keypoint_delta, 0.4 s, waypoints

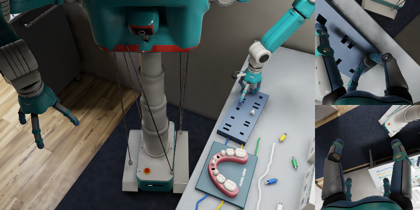R -309 583 445, 0 100 0, 100 0 -5, 126, tips 0 -73 123, 72 0 123, 0 72 123, -72 0 123. L 385 941 877, 0 100 -1, -84 0 54, 15, tips 0 15 123, 96 0 108, 0 -14 123, -92 0 112. Base. Camera 988, -3 76 65, 100 3 0

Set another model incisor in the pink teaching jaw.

R500500500m500500500 L500488499513499493488499510t500489495i492500506m500515492r505500504 B501500500
